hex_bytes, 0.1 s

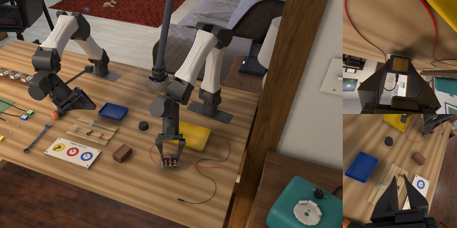R -280 722 895, 61 77 -17, 21 -36 -91, 21. L 9 827 732, 0 73 -68, 100 0 -1, 51. Camera 859, 1 65 76, 100 -2 0

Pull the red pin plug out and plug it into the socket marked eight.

800800800800800800B9E81F80A8137F780E80274B
